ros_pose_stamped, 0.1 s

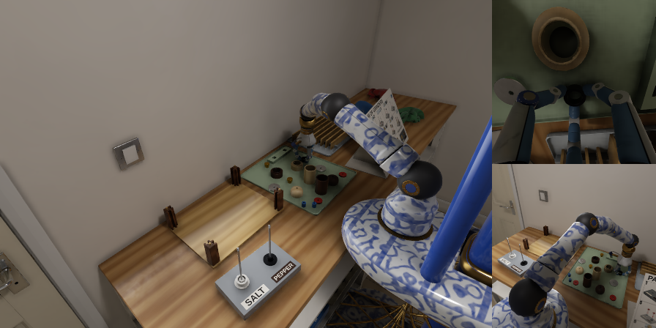R 591 -240 19, 0 0 -100, 81 -59 0, 29, tips 0 -21 147, 20 12 147, -19 12 147. Base. Camera -47 794 812, 59 -58 -56, -72 -69 -6
pose: {position: {x: 0.5911, y: -0.2401, z: 0.0190}, orientation: {x: 0.892, y: 0.453, z: -0.002, w: 0.000}}
gripper: {position: 0.0286}
thumb: {thumb_x: 0.0000, thumb_y: -0.0210, thumb_z: 0.1468}
index: {index_x: 0.0204, index_y: 0.0119, index_z: 0.1468}
middle: {middle_x: -0.0189, middle_y: 0.0117, middle_z: 0.1466}
base: {forward: 0.0000, left: 0.0000, turn_left: 0.000}

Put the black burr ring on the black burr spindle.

pose: {position: {x: 0.5911, y: -0.2391, z: 0.0317}, orientation: {x: 0.892, y: 0.453, z: -0.002, w: 0.000}}
gripper: {position: 0.0135}
thumb: {thumb_x: 0.0000, thumb_y: -0.0105, thumb_z: 0.1426}
index: {index_x: 0.0083, index_y: 0.0049, index_z: 0.1417}
middle: {middle_x: -0.0068, middle_y: 0.0036, middle_z: 0.1406}
base: {forward: 0.0001, left: 0.0000, turn_left: 0.000}
